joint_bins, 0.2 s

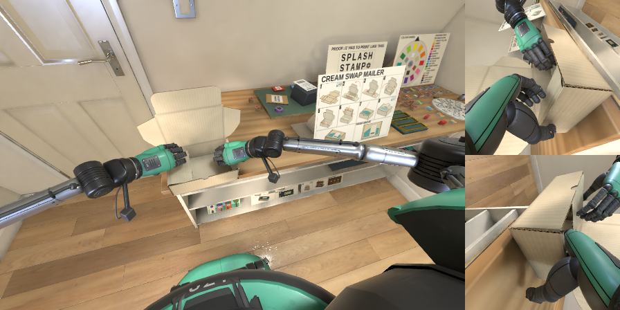R joints 61 60 -83 113 58 -27 -49, 492 -117 823, 64 -2 -77, -7 99 -8, 76, tips 15 1 124, 21 93 125, 4 92 125, -12 93 122, -27 93 108. L joints 60 64 -81 120 45 -18 -24, 479 93 870, 64 -11 -76, -7 98 -19, 50, tips 15 -15 124, 21 -81 125, 4 -79 125, -12 -79 121, -28 -82 109. Torso joints 259. Base. Head -14 45. Camera 124 -19 1307, 61 -17 -78, -24 -97 3

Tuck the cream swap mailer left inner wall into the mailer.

128 128 128 128 128 128 128 200 128 128 128 128 128 128 128 128 128 128 128 128 128 128 128 128 128 128 128 128 128 128 133 128 128 128 129 129 128 128 128 128 128 128 128 128 128 128 128 128 128 128 128 128
